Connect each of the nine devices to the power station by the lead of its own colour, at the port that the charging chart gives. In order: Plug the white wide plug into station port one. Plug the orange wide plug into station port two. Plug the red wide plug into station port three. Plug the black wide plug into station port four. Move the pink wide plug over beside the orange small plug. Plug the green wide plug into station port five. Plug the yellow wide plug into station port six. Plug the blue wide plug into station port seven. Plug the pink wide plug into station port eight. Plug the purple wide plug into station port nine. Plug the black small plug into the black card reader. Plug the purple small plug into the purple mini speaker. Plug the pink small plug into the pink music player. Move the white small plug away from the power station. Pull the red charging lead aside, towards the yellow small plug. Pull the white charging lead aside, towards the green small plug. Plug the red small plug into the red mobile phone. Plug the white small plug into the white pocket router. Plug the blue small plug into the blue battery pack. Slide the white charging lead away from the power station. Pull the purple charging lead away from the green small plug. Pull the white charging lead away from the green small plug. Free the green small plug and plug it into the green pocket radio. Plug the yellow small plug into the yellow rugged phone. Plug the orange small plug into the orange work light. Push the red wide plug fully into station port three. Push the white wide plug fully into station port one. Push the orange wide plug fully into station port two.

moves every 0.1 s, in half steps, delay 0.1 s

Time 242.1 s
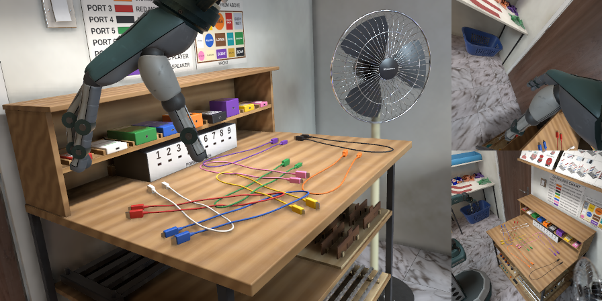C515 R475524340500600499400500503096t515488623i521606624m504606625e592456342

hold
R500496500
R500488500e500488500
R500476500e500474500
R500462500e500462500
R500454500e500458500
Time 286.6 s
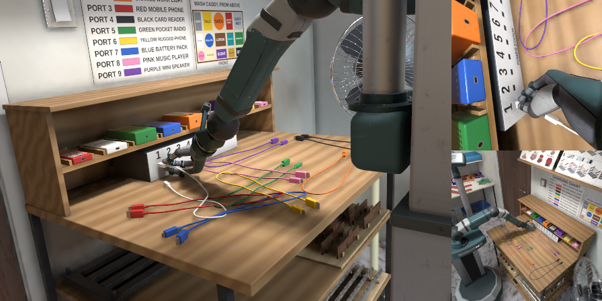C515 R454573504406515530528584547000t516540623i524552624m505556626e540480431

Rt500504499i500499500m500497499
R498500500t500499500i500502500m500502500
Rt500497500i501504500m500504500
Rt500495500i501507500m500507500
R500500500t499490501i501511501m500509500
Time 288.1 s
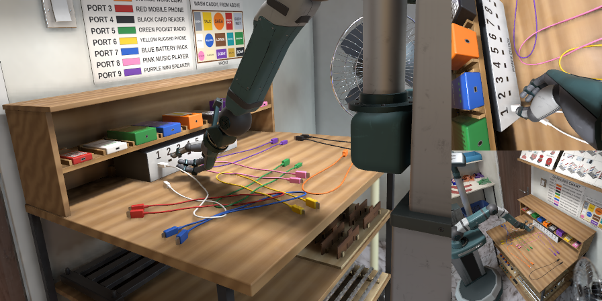C515 R464569502407515532529584546020t515529624i524565625m506565625e544469431

R528478496500502500500
R515488499
hold
hold
hold
hold
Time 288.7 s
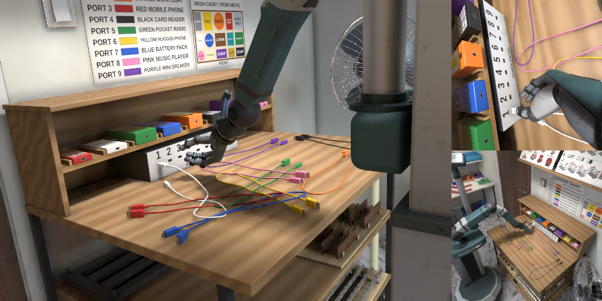C515 R468566501407515533530584546020t515529624i524565625m506565625e546465430

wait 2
R500484500t500497500i500503500m500503500
R500470500
R500462500
R500466500
R500478500
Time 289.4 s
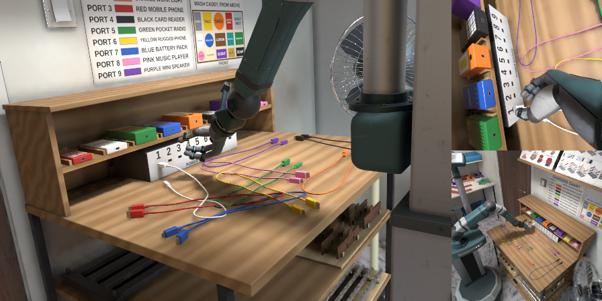C515 R468559501407515533530584546026t515526624i524567625m506567625e547461429

hold
hold
hold
B503500500
B513500500
B527500500
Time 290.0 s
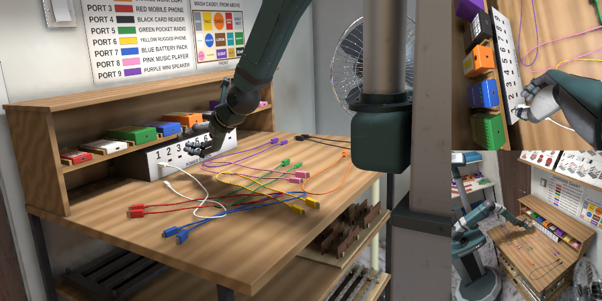C515 R468558501407515533530584546026t515526624i524567625m506568625e548460429

B541500500
B551500500
B559500501
B563500501
B563500500
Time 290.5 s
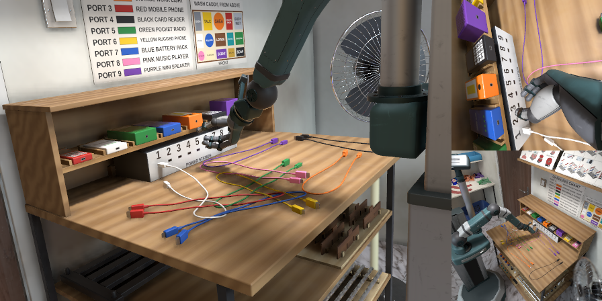C515 R481558519407515533530584546026t515526624i524567625m506568625e561460446

B559500500
R499498498500500500500 B552500500
B542500500
B529500500
B515500500
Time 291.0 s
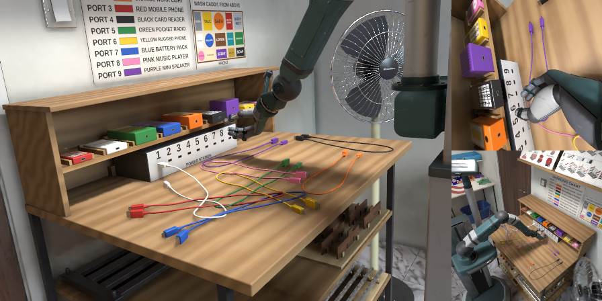C515 R500558543407515533530584545026t515526624i524567625m506568625e580460471

hold
hold
hold
hold
R519500496491504494500
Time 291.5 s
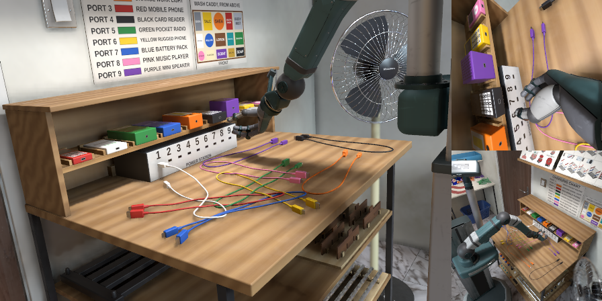C515 R501558544407515533530584546026t515526624i524567625m506568625e581460472

R541498493480508487500
R566498491470514481500
R583498489459518472500
R591498486454520469500
R596498485454522469500
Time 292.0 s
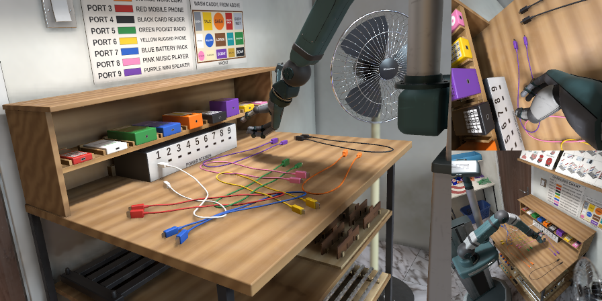C515 R516559542415538537547586520026t515526624i524568625m506568625e588449470

R596500483454524467500
R594500483452526466500
R592500483452526466500
R593500481452526466500
R591502480453526464500
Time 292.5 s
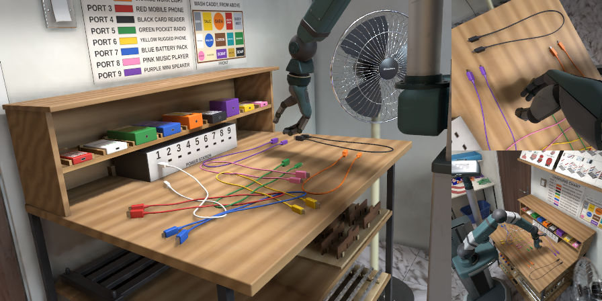C515 R541560537439573530569568475026t515526624i524568625m506568625e594446472

R591504480453528464500
R589504478455528465500
R588504475455528465500
R586506473453526462500
R582506474455526465500
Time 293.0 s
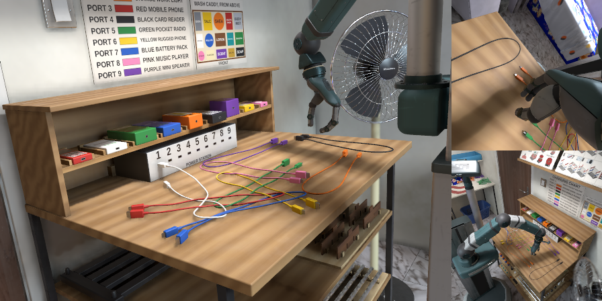C515 R566561531471595507573527437026t515526624i524568625m506568625e597454481

R567506479464522471500
R547506482474516478500
R523504489484508488500
hold
hold
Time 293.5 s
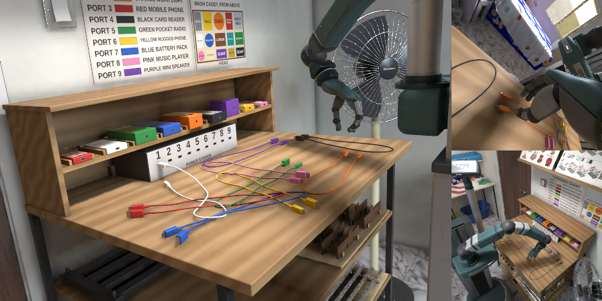C515 R580563526489598486565496424026t515526624i524568625m506568625e599462487

hold
hold
hold
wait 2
R503508507491494504500
R505516514482486508500
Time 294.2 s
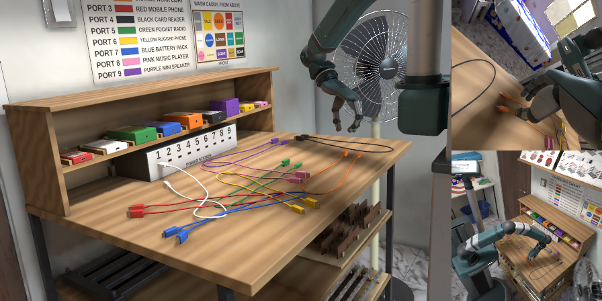C515 R579563526489598485566496425026t515526624i524568625m506568625e599464488

R509528523470478516500
R508536527462474520500
R506546520467476519500
R500554508476482515500
R499552496488490509500
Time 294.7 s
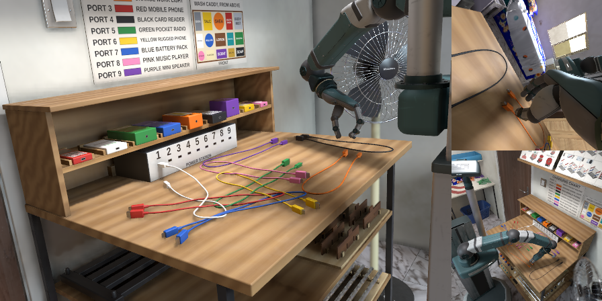C515 R580571530482588457580488441026t515526624i524568625m506568625e599488495

R496546491
R496534493500498500500
R497522495t500505500i500495500m500495500
R500508498
Rt500505500m500495500
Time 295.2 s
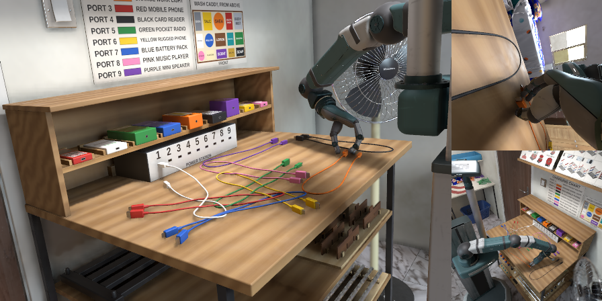C515 R579580528482586452583487445025t515527624i524567625m506567625e598495495

Rt501504500i500495500m500495500
Rt501504500i500495500m500495500
Rt501504500i500495500m500495500
R500502500t500504500i500494500m500495500
Rt500504500i500494500m500495500
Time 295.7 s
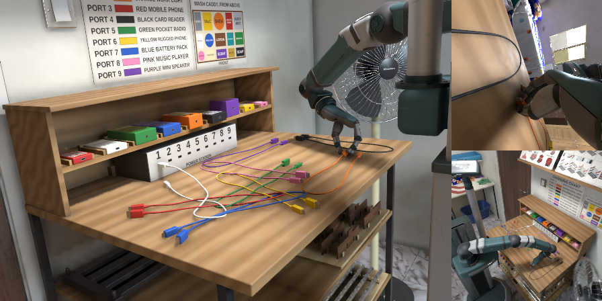C515 R580580528482586453582487445010t515534624i524560626m506558625e598495495

Rt500499500i500493499m500500499
Ri500491499
Rt500505499i499495499m500497499
Rt501511497i499496498m500495499
Rt501513496i499496497m500494498
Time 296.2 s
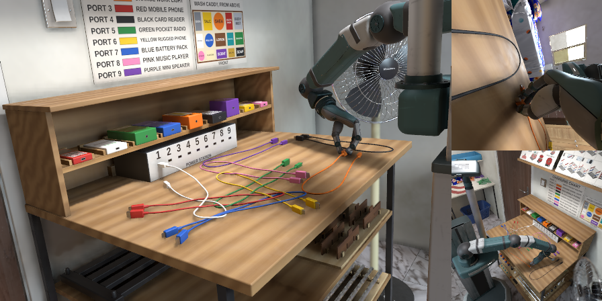C515 R580580528482586453582487445007t515534625i524556627m507557625e598495495

Rt501511497
Ri499493498m499494498
hold
hold
R500500502504490517500
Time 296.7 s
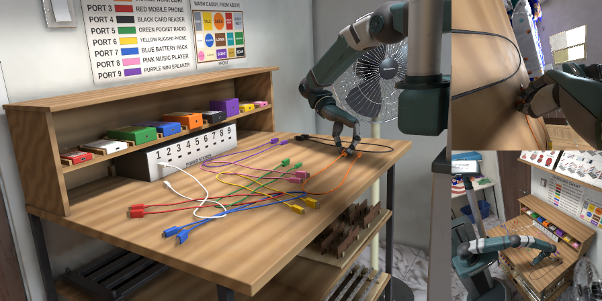C515 R580580528482586453582487445005t515536624i524557626m506556626e598495495

R498498501508478535500
R498494501512464552500
R495492503516450563500t500509497i499495498
R493492503520440564500t501510497i499495498m500494497
R491492502523434561500
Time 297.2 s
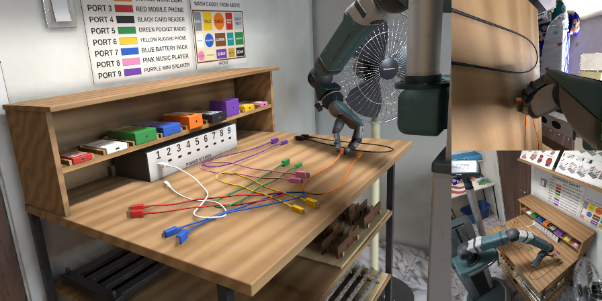C515 R578578529461578451592533478005t515535625i524556626m506556626e602472493

R491492502526430555500
R489494504529428550500
R489494504531424544500
R487494501533422536500
R487496501536420531500
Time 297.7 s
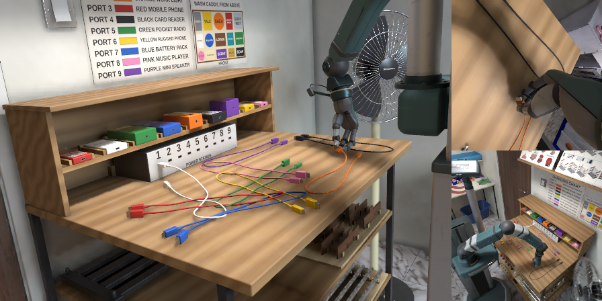C515 R575577529464574443561565546005t516535625i524556626m507556626e605455486

R485496501539420526500
R486496499541420520500
R486498497542420514500
R486500497545420509500
R486500497548420505500
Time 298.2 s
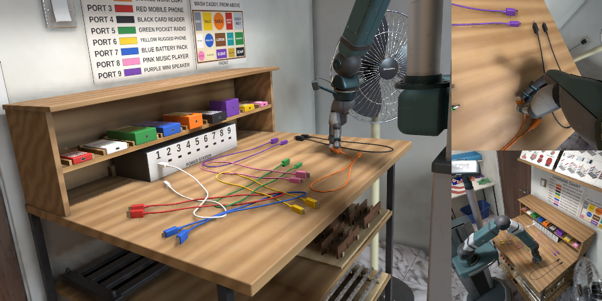C515 R573577529489589456499544590005t516535625i524556626m507555625e606446480

R487500495549422499500
R485502492551424493500
R486504491554426490500
R486506491559428487500
R486510489561430484500
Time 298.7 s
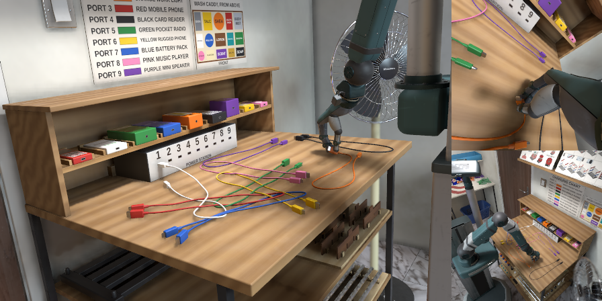C515 R570578529511599503438505578005t516535625i524556626m507555625e603444476

R488512489560438481500
R489514493544456486500
R492512498522478493500
R495508503493506504500
R499506506470530514500
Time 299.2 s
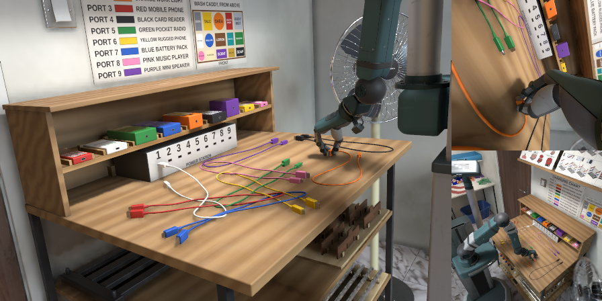C515 R569580529514592535417491556005t516535625i524556626m507555625e600447477

R498504508462544522500
R500504508464550524500
R500502508467552527500t500511497i499497499m499494497
R501502506472552531500
R501502504481552537500
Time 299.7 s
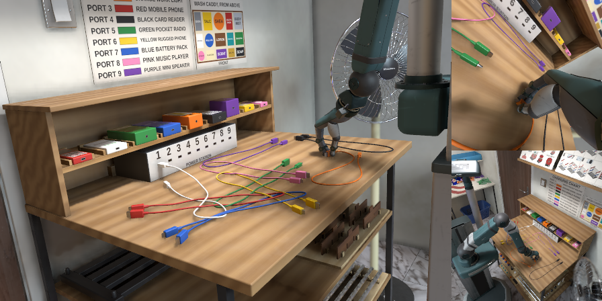C515 R568580530500600503449497586005t514535625i524556626m506555625e602446478

R504502501488552540500
R502502500496550544500
R502502500501546548500
R500504500505542550500
R498504500508538553500
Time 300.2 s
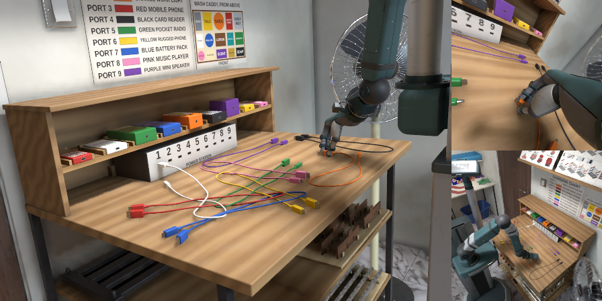C515 R567580530462592508491488599005t515535625i524556626m506555625e602450481

R495508497513534559500
R492508498517528559500
R490508500519522560500
R487510501519516558500
R474510504516508545500
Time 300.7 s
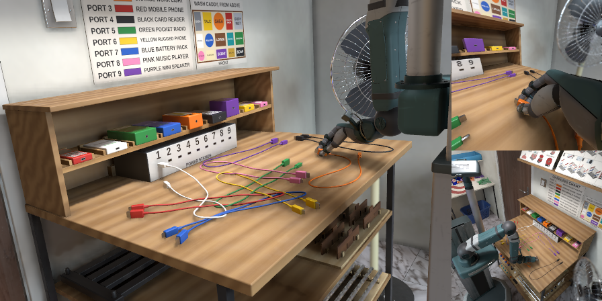C515 R563580531426560531522478595005t515535625i524557626m506555625e597469489

R465508508511500531500
R462504512506498518500
R469502511503496507500
R480502508
Rt500508498m500496499
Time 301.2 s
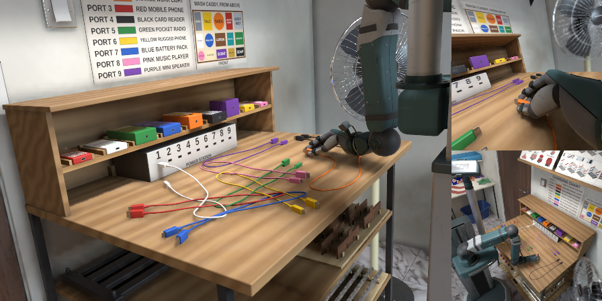C515 R555580533419548533524476594005t515535625i524557626m506555625e593477489

Rt500509497
Rt501510497m500495498
Rt500508498i499496499m500496499
Rt500503499i500499499m500499499
Rt500499500i500501500m500501500
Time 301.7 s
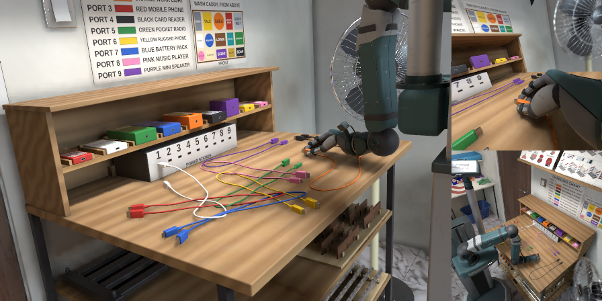C515 R555580533418548533524476594006t516535625i524557626m507555625e593477489

Rt500497500i500503500m500503500
Rt500495500i500505500m500505500
R500500500t499490499i500511499m500512500
Rt500493499i500508499m500510500
Rt499495500
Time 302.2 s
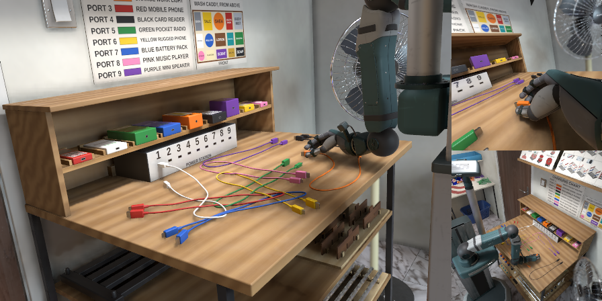C515 R555580533418548533524476594023t516528624i524567625m507566625e593477489

Rm500502500
hold
hold
R502490499t498498500
R509478498
R531468491501504496500t499499500
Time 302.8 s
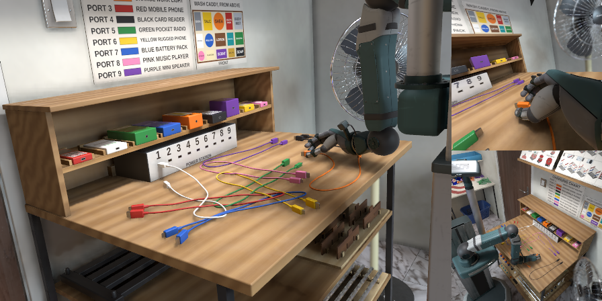C515 R555579533418548533524476594027t515526624i524568625m507568625e593476489

R552464481500506492500t500501500
R558470479500506490500t501501500
R549480483500506492500
R529492490
hold
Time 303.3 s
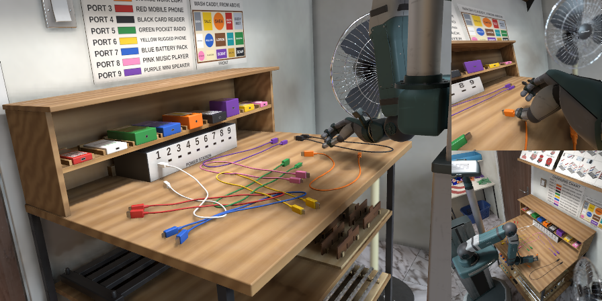C515 R567572529423553537527474593027t515526624i524568625m507568625e598467489

hold
hold
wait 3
R491506504500498500500
R478512507500496500500
R464520512500494500500
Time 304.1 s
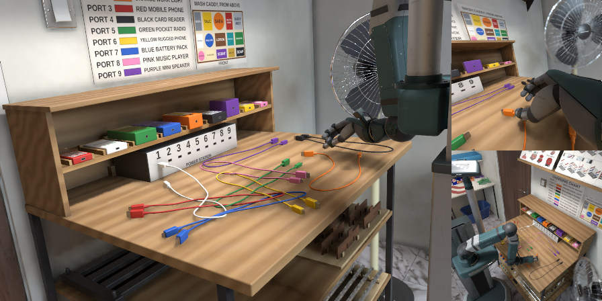C515 R566574529423553536526474593027t515526624i524568625m507568625e598468489

R458524513500494500500
R462528512500494500500
R471524510500496500500
R483520504
R489512502500498500500
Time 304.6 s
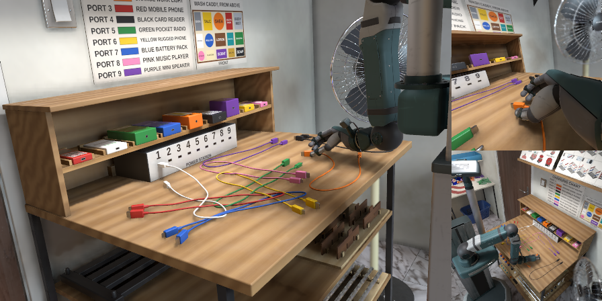C515 R557580532421553533522474594027t515526624i524568625m507568625e594474489

R496506501
hold
Rt498499500
Rt498503500i500496500m500496500
hold
Rt498504500i500496500m500496500
